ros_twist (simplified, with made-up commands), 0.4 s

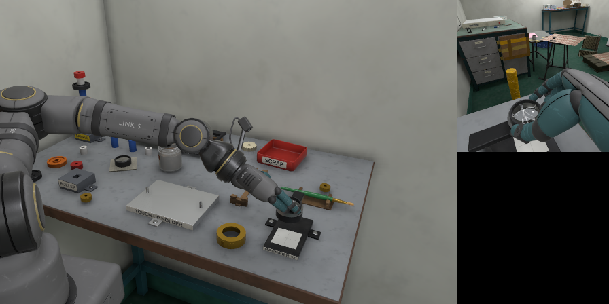R 343 -361 96, 44 -59 -68, -81 -59 0, 26, tips 13 12 105, 13 66 106, 5 37 62. Base. Camera -274 -381 505, 87 19 -45, 22 -98 1

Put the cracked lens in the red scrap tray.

twist: {linear: {x: 0.000, y: 0.000, z: 0.004}, angular: {x: 0.00, y: 0.00, z: 0.00}}
gripper: {position: 0.009}
thumb: {thumb_x: 0.009, thumb_y: 0.088, thumb_z: -0.034}
index: {index_x: 0.014, index_y: -0.089, index_z: -0.040}
middle: {middle_x: 0.000, middle_y: 0.000, middle_z: -0.008}
cmd_vel: {linear: {x: 0.000, y: 0.000}, angular: {z: 0.000}}
